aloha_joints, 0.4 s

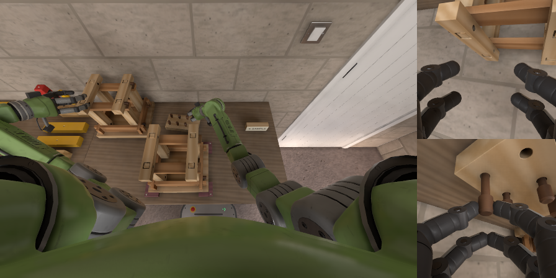R joints -21 13 23 57 36 -67 -100, 635 90 87, 45 46 -77, -71 71 0, 10, tips 19 -13 146, 18 13 146, -18 6 143, -18 -5 144. L joints 60 9 55 54 106 -128 -99, 512 521 349, 76 -38 -53, 36 92 -14, 55, tips 18 36 146, 18 -35 147, -18 -36 146, -18 36 146. Torso joints 792. Base. Head 0 63. Camera 97 3 818, 45 0 -89, 0 -100 0
[1.051, 0.166, 0.957, 0.945, 1.842, -2.232, -1.725, 0.44, 0.018, 0.036, 0.146, 0.018, -0.035, 0.147, -0.018, -0.036, 0.146, -0.018, 0.036, 0.146, -0.372, 0.221, 0.409, 1.002, 0.636, -1.173, -1.747, 0.08, 0.019, -0.013, 0.146, 0.018, 0.013, 0.146, -0.018, 0.006, 0.143, -0.018, -0.005, 0.144, 0.792, 0.000, 0.000, 0.000, 0.000, 1.100]

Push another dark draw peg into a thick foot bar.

[1.050, 0.166, 0.956, 0.945, 1.842, -2.232, -1.726, 0.44, 0.018, 0.036, 0.146, 0.018, -0.035, 0.147, -0.018, -0.036, 0.146, -0.018, 0.036, 0.146, -0.372, 0.181, 0.507, 1.070, 0.666, -1.325, -1.652, 0.00, 0.019, 0.000, 0.140, 0.018, -0.006, 0.138, -0.018, -0.006, 0.137, -0.018, 0.008, 0.138, 0.792, 0.000, 0.000, 0.000, 0.000, 1.100]
